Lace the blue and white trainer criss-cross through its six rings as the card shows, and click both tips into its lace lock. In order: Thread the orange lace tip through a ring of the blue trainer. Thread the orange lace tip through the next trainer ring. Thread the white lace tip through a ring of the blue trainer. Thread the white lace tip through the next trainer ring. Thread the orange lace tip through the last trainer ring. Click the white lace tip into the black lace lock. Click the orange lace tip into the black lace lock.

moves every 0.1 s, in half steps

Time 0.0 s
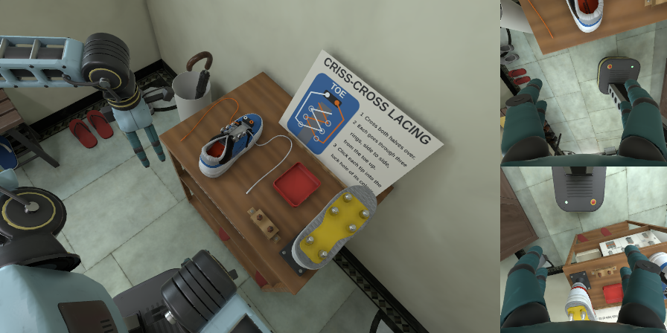C564 R493640251500600500455500590112t519434631i519566631m481566631r481434631e539607193 L451636332500600500545500411112t519566631i519434631m481434631r481566631e376578314

R500500497 L500498497
R500494497 L500494497
R500480497e499482501 L499480496e500482500
R497460497e499462501 L497460497e500464500
R497444497e499446501 L497444497e500448500
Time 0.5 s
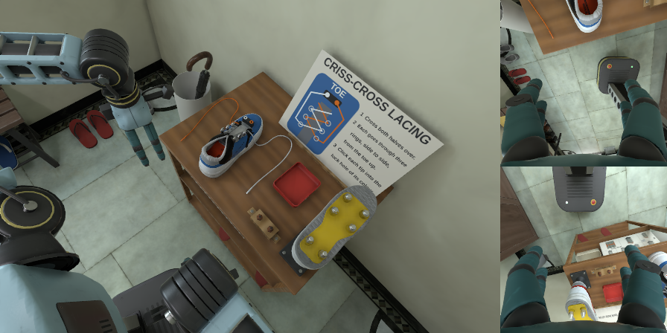C564 R494638251500600500455500589112t519434631i519566631m481566631r481434631e539605194 L451633332500600499545500411112t519566631i519434631m481434631r481566631e376576314

R497438497e499442501 L497438497e501444501
R500442497e500444500 L500442497e501444501
R500454497e500450500 L500452497e501446501
R500474497 L500472497
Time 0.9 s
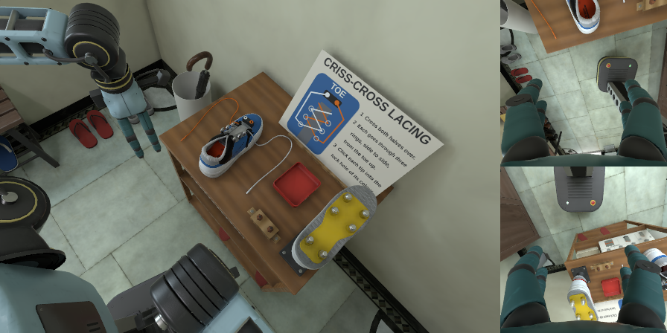C564 R493628251500600500455500589112t519434631i519566631m481566631r481434631e539595194 L451624332500600499545500411112t519566631i519434631m481434631r481566631e377567314

hold
hold
hold
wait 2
R500498497500504500500
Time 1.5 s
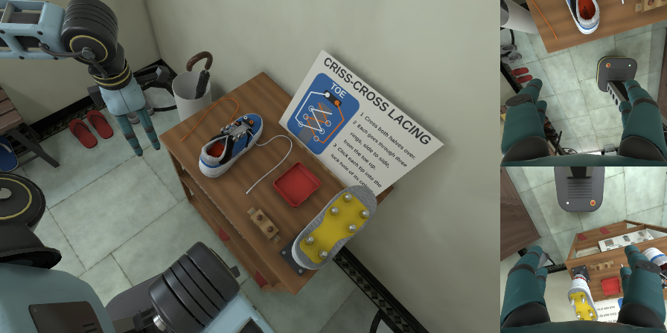C564 R493627251500600500455500589112t519434631i519566631m481566631r481434631e539593193 L451622332500600499545500411112t519566631i519434631m481434631r481566631e376565314

R503498497500512503500
R507500499498526504500
R513500499498542507500
R520502501497560508500
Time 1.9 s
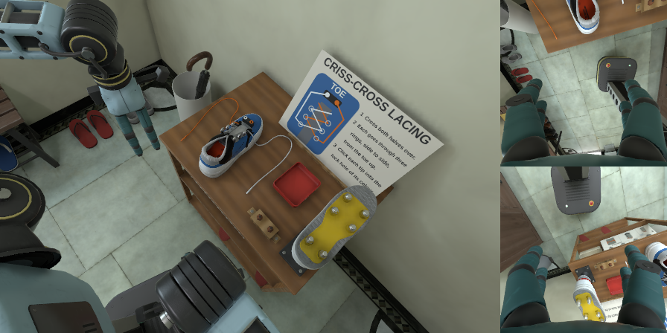C564 R494627251498600499467500594112t519434631i519566631m481566631r481434631e539594193 L451622332500600499545500411112t519566631i519434631m481434631r481566631e376565314

R527502500494576511500e508498479
R533502500491592514500e508496476
R538502501488608513500e510496472
R544502501485622516500e512498465
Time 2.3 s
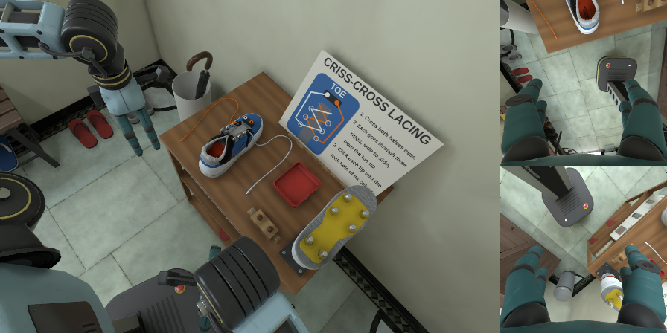C564 R499627251491600498509503600112t519434631i519566631m481566631r481434631e541593189 L451622332500600499545500411112t519566631i519434631m481434631r481566631e376564314

R549502501481634517500
R555500502478644520500
R559500501473654521500
R564500499467660524500
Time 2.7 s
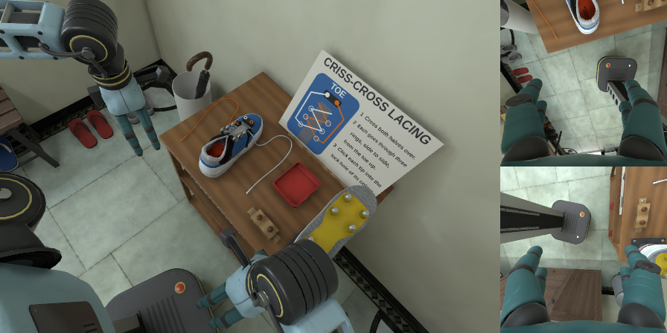C564 R508627252476597499582521553112t519434631i519566631m481566631r481434631e543594182 L451622332500600499545500411112t519566631i519434631m481434631r481566631e376565314

R570500497462664526500
R574498496459666529500
R577498493456666531500
R580496490453664534500
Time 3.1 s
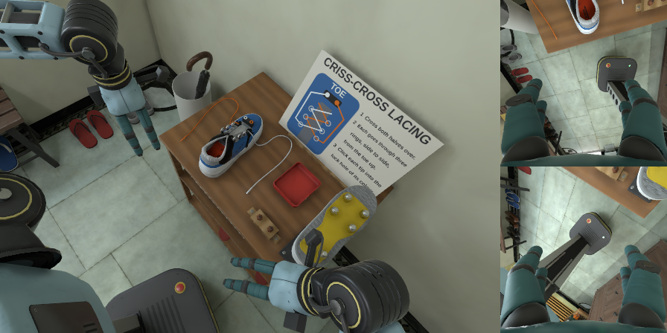C564 R520627252462592507582537457112t519434631i519566631m481566631r481434631e544595174 L451622332500600499545500411112t519566631i519434631m481434631r481566631e376565314

R581496489451660538500
R582494486451654541500
R580494485451646544500
R578494482452636543500
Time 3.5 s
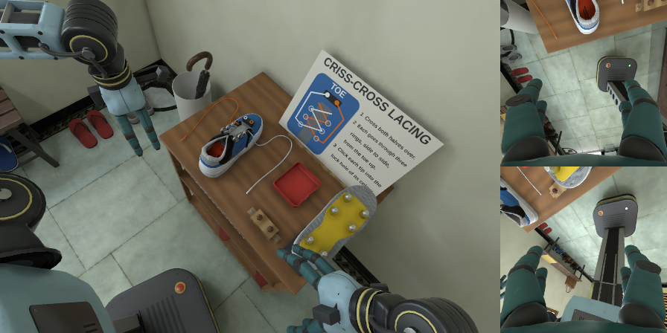C564 R534626251453586522503526403112t519434631i519566631m481566631r481434631e545595165 L451622332500600499545500411112t519566631i519434631m481434631r481566631e376565314

R575494479455624543500
R569494478459612542500
R561492478465600542500
R554494479469586538500
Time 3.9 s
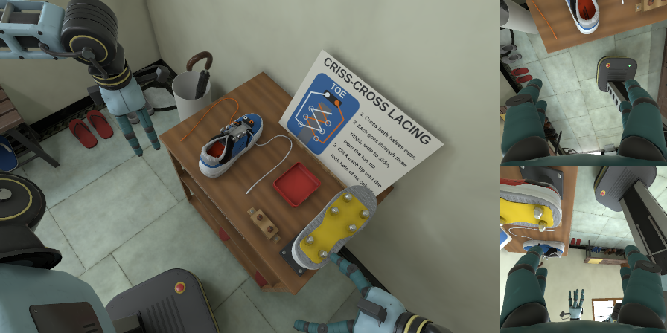C564 R546625248451580535437495423112t519434631i519566631m481566631r481434631e544594159 L451622332500600499545500411112t519566631i519434631m481434631r481566631e376565314

R545494481475572533500
R535496485480556526500 L499498499
R526498487486540518500
R516498491491524511500
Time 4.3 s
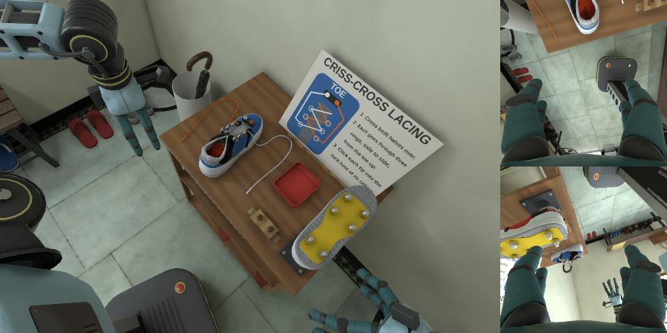C564 R554625245452577543416473453112t519434631i519566631m481566631r481434631e544594155 L451622332500600499545500411112t519566631i519434631m481434631r481566631e376565314

hold
hold
hold
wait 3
R496498496
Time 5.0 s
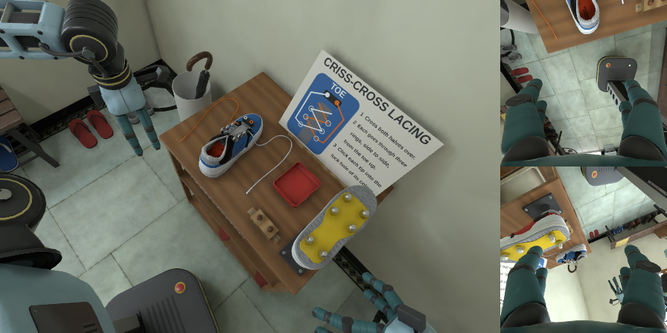C564 R555625245453577543414471458112t519434631i519566631m481566631r481434631e544594155 L451622332500600499545500411112t519566631i519434631m481434631r481566631e376565314

hold
hold
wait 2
L500500497
L505502493496498498500
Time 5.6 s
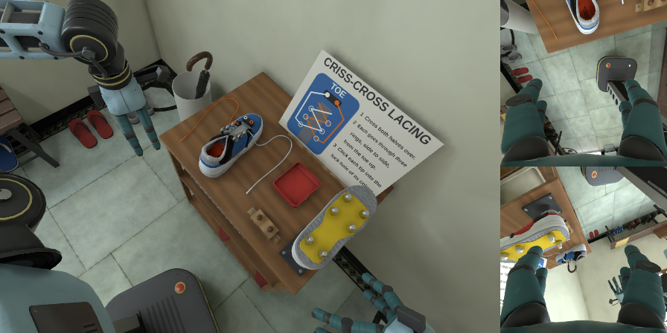C564 R554624245453577543414471458112t519434631i519566631m481566631r481434631e543594154 L451622332500600499545500411112t519566631i519434631m481434631r481566631e376565314

L515508490488494495500e506526524
L529516482479492492500e512548540
L544522474471490491500e522570558
L560526462464490492500e536582567
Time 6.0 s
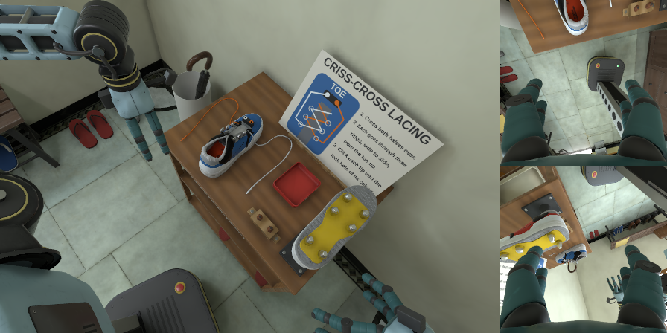C564 R554624245453577543414471458112t519434631i519566631m481566631r481434631e543594154 L456625329504599487549486414112t519566631i519434631m481434631r481566631e378571320

L574526450458490495500e559594576
L586524434455494500500e585598580
L595518420457500509500
L600510408462508518500
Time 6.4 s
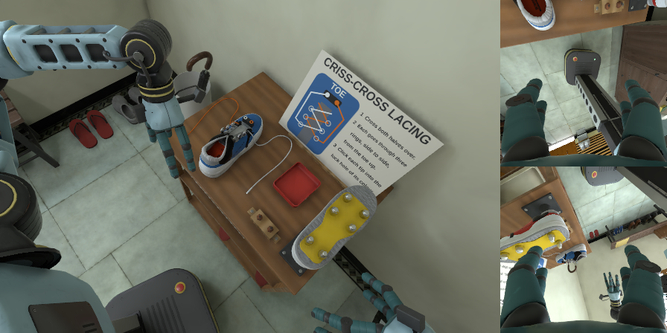C564 R554624245453577543414471458112t519434631i519566631m481566631r481434631e543594154 L469629320504593465552468421112t519566631i519434631m481434631r481566631e391587333

L598502399469514525500
L591494392480518531500e672544542
L580488391494520535500e676508523
L568484396508520536500e671476506
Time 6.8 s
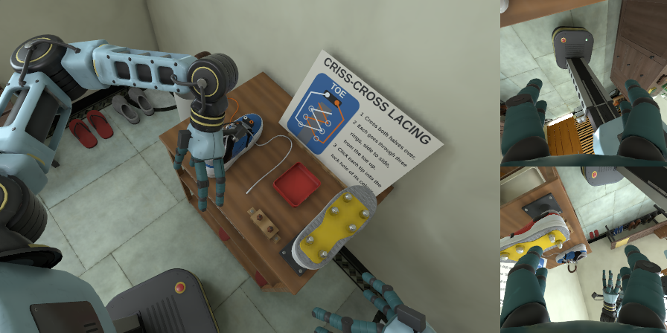C564 R554624245453577543414471458112t519434631i519566631m481566631r481434631e543593154 L486628300481586453550468420112t519566631i519434631m481434631r481566631e419596341

L554484407518518535500e658466491
Re501508504 L540484419525516531500e640462477
L529484434528514526500e619460469
L521486449529510520500e592462468
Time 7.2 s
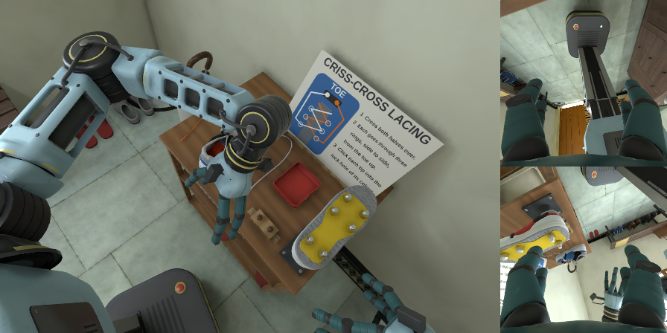C564 R554625244452577543414471458112t519434631i519566631m481566631r481434631e543594154 L493626287460586469546489412112t519566631i519434631m481434631r481566631e444590338

L513490464523508514500e568466471
L508494476515504508500
L502496487508502503500
hold
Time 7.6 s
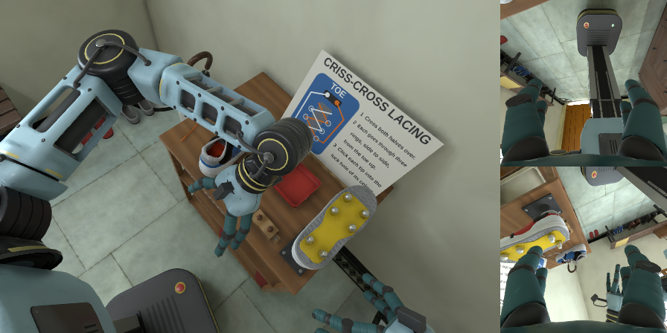C564 R554624244452577543414471458112t519434631i519566631m481566631r481434631e543594154 L494624283455587478544500410112t519566631i519434631m481434631r481566631e453585334

hold
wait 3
L496498498
hold
hold
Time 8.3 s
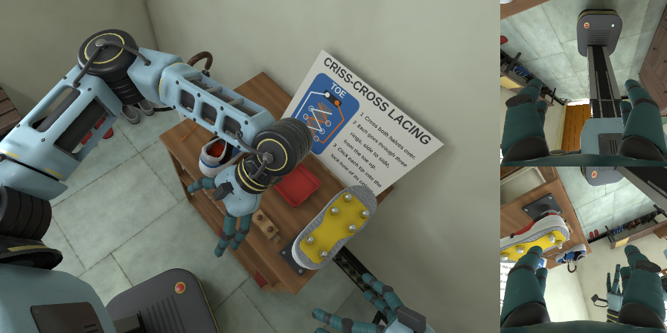C564 R554624244452577543414471458112t519434631i519566631m481566631r481434631e543594154 L494624283455587478544500410112t519566631i519434631m481434631r481566631e453585334

hold
hold
B504505505
B510513515
B518524528
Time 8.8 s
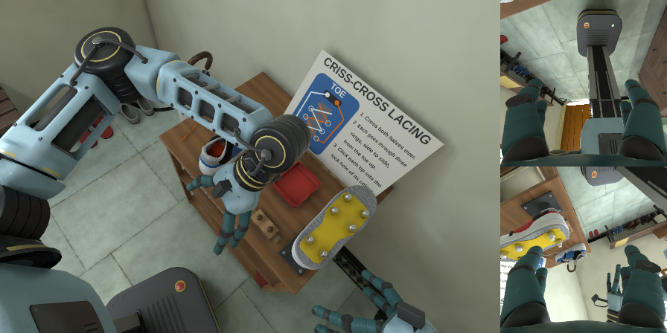C564 R554624246452576543415471457112t519434631i519566631m481566631r481434631e545594159 L494624284456587478545500411112t519566631i519434631m481434631r481566631e451585337

B525534539
B531544548
L495502507 B535550555
B537554560
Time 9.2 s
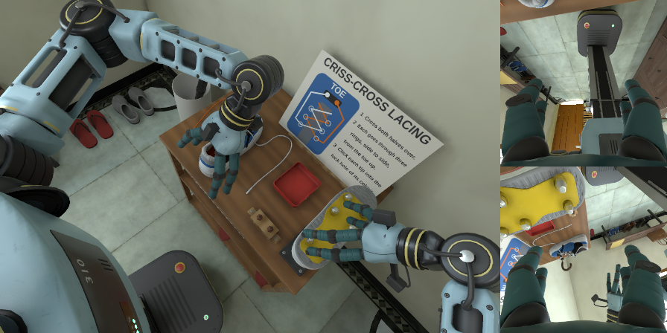C564 R552625285447576536421471446112t519434631i519566631m481566631r481434631e553594194 L487625314459587472557500418112t519566631i519434631m481434631r481566631e438585358

B538556562
B538555561
B536552557
B533546551
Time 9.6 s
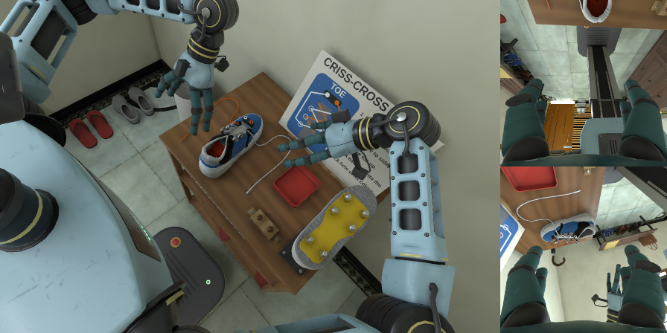C564 R542624325442577528431471434112t519434631i519566631m481566631r481434631e558594241 L473624344464587466569500427112t519566631i519434631m481434631r481566631e416585383

B528539543
B521529534
B514519522
hold
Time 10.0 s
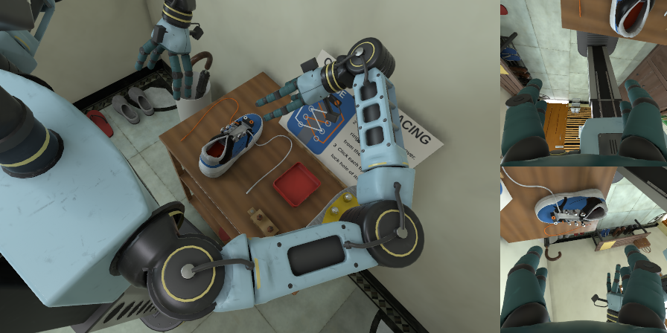C564 R529625357439577520439471426112t519434631i519566631m481566631r481434631e557594269 L459625368469587461577500436112t519566631i519434631m481434631r481566631e401585396

hold
hold
B500501500
hold
